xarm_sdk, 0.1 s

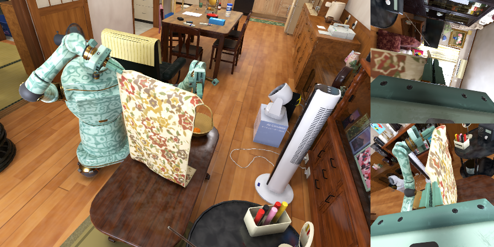R 573 83 1152, 44 77 -45, 75 -60 -28, 3. L 825 349 1125, 91 -41 -9, 7 -7 100, 3. Camera 1501 -81 1598, -69 38 -62, 42 90 9
right.set_servo_cartesian([573.2, 83.4, 1152.2, -148.2, -57.6, 23.9])
right.set_gripper_position(26)
left.set_servo_cartesian([825.0, 348.7, 1125.1, 95.1, -1.9, 65.2])
left.set_gripper_position(21)

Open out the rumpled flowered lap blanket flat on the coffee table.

right.set_servo_cartesian([595.4, 59.7, 1113.1, -159.2, -52.3, 30.1])
right.set_gripper_position(0)
left.set_servo_cartesian([847.5, 323.4, 1085.3, 98.3, -6.6, 65.1])
left.set_gripper_position(0)
